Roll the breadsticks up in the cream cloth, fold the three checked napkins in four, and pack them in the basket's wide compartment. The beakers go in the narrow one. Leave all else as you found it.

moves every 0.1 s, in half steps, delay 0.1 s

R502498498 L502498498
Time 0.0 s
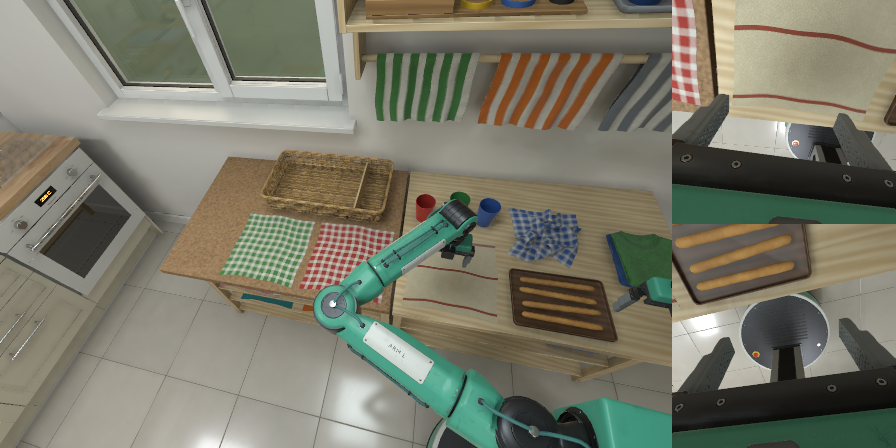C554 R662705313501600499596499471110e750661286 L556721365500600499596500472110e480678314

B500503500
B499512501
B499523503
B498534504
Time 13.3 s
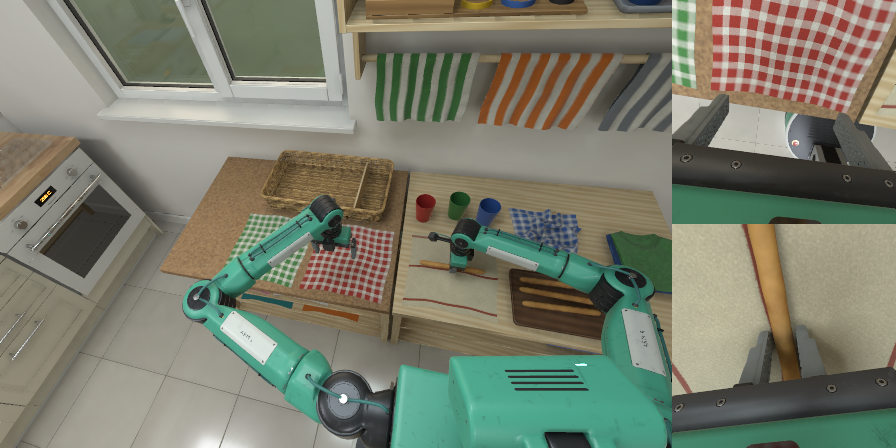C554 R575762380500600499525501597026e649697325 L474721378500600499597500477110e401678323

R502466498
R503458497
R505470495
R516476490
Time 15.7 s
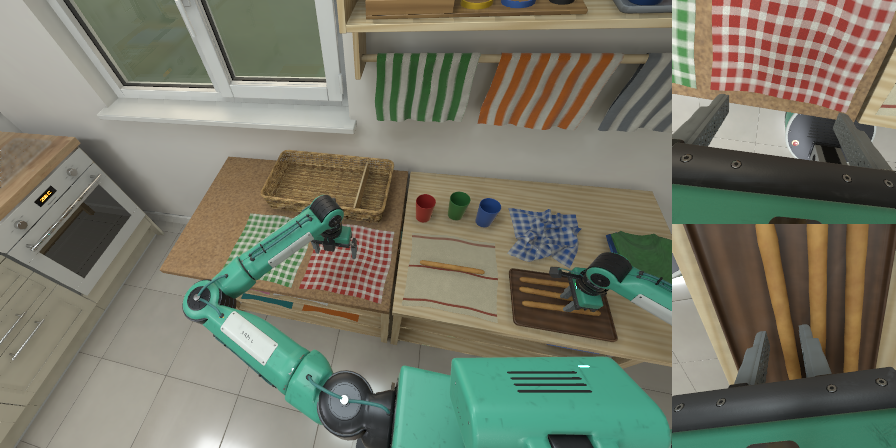C554 R649753338499600500520501598032e702688262 L475721378500600499597500477110e401678323

R502516498e499502504
R500520498e499498506
R500524500e497506507
R500524498
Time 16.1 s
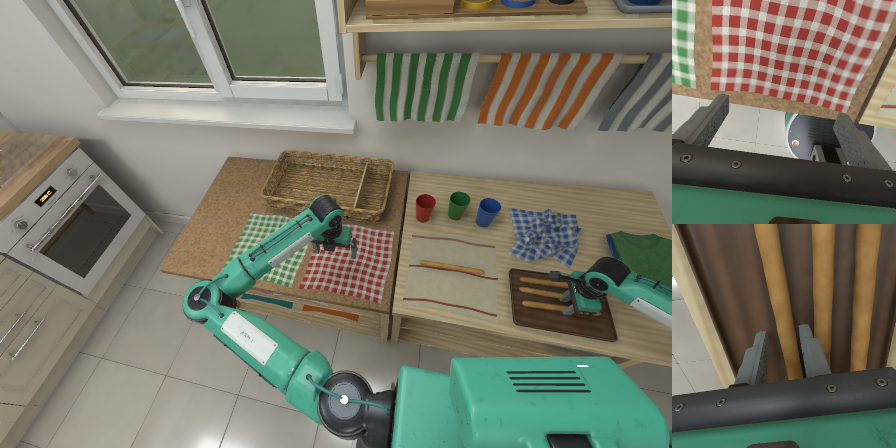C554 R650757338500600499520501598032e702688262 L475721378500600499597500477110e401678323

R500520498
R500514498
hold
hold
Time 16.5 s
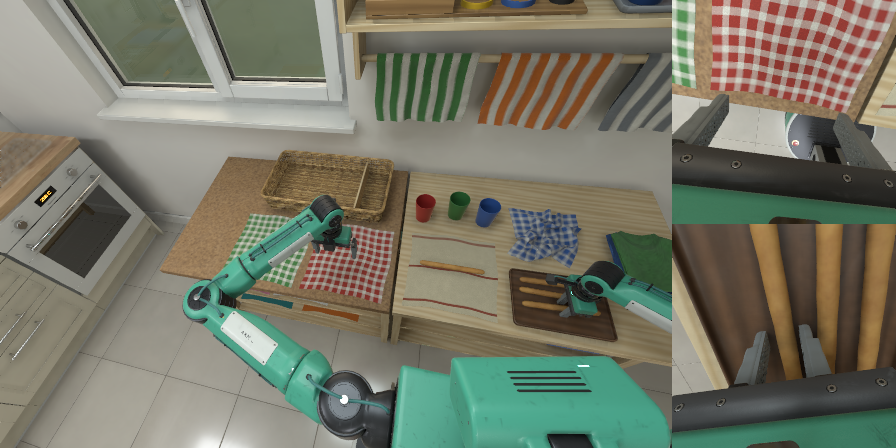C554 R649761338499600499520501598032e702690262 L475721378500600499597500477110e401678323

R500498498502500500497
hold
R500498498500500500497
hold
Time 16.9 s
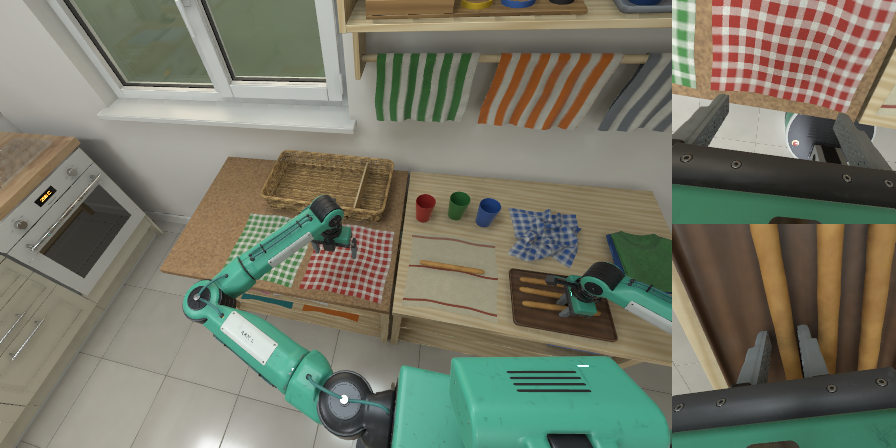C554 R649761338500600500520500598026e702690262 L475721378500600499597500477110e401678323

R500498500500500500497
hold
R502498498500500500497
hold
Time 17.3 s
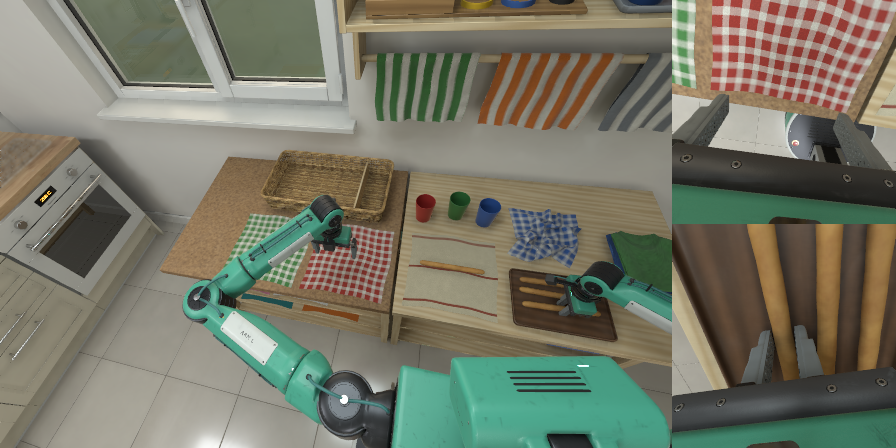C554 R649761338500600500520500598020e702690262 L475721378500600499597500477110e401678323

R500498498500500500497
hold
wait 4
R498500498
hold
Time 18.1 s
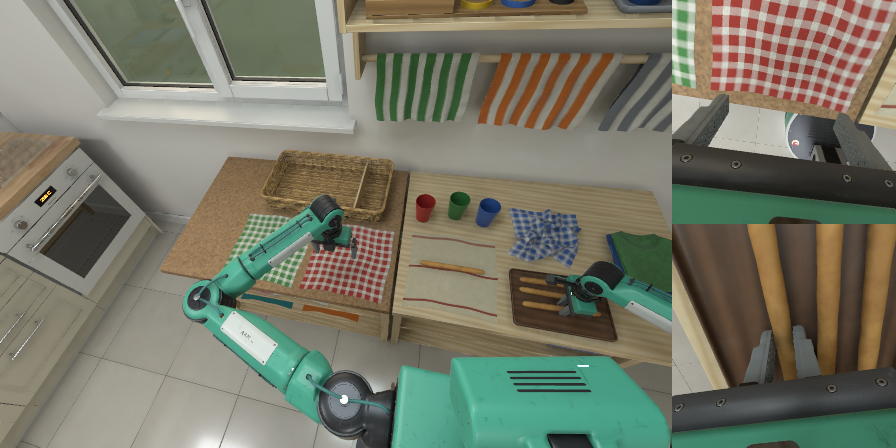C554 R649761338500600500520500598020e702690262 L475721378500600499597500477110e401678323

hold
hold
R500490500
R496480501
R483466506
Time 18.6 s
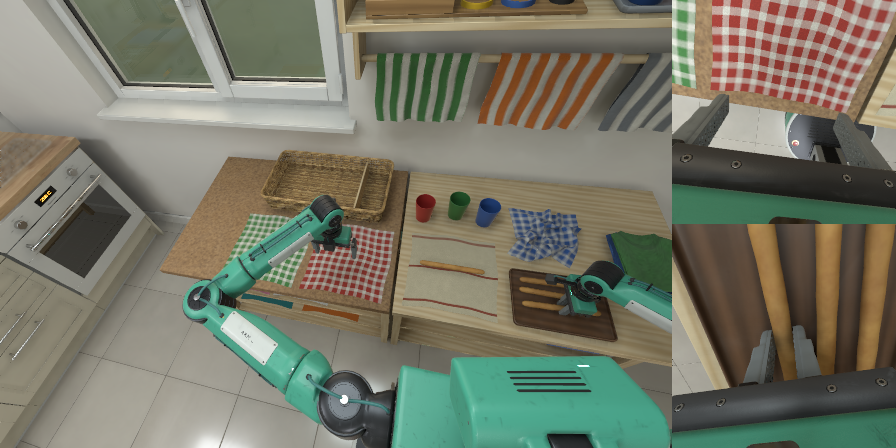C554 R649759338500600500520500598020e702689263 L475721378500600499597500477110e401678323

R468456513
R446454524500502500500
R427458532
R416466536500502500500e470494580
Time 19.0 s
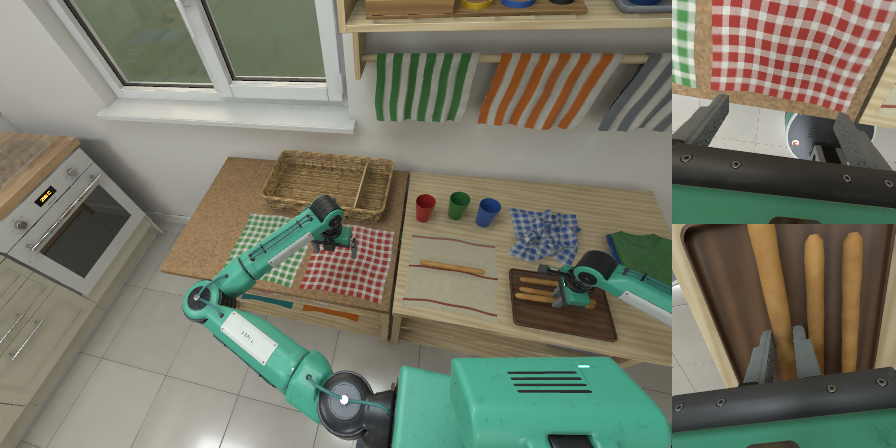C554 R638750343500600500521500598020e698688273 L475721378500600499597500477110e401678323

R412474537e460494588
R410482538e457500585
R410488538500502500500e451502584
R410494538
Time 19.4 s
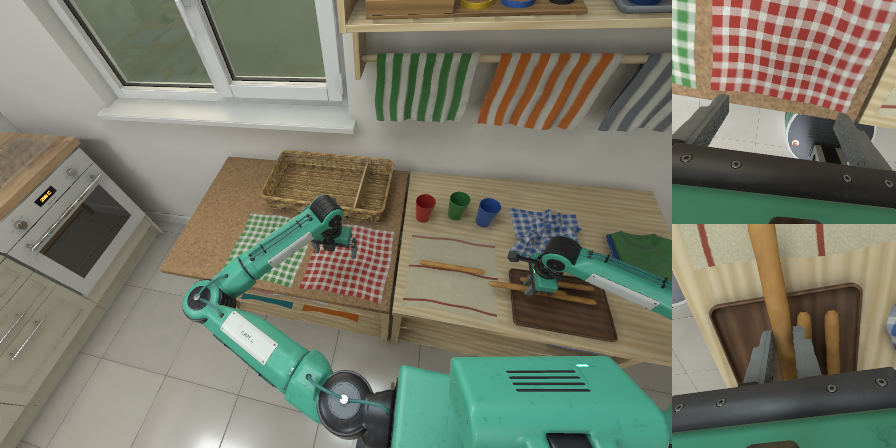C554 R618746352500600499522501597020e689687292 L475721378500600499597500477110e401678323

R410498540
R410502540502502502500
R410506538
R410510538
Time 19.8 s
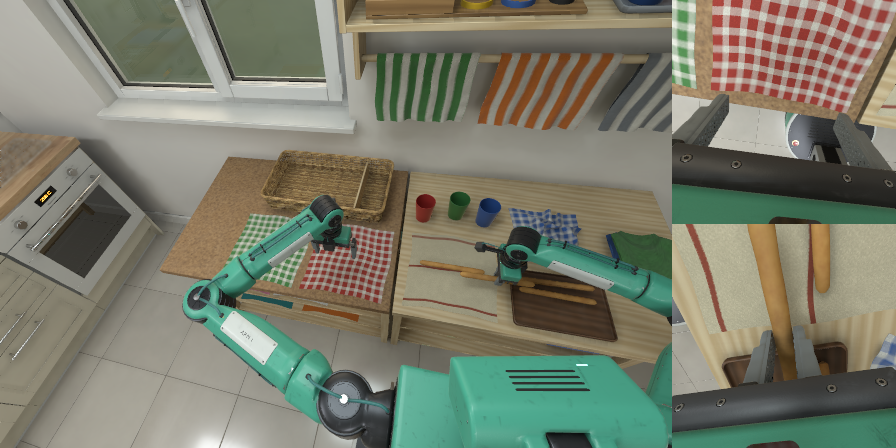C554 R598747361500600500524500597020e675690308 L474721378500600499597500477110e401678323

R412516537500502500500e426506563
R416524536
R423532533
R440538525
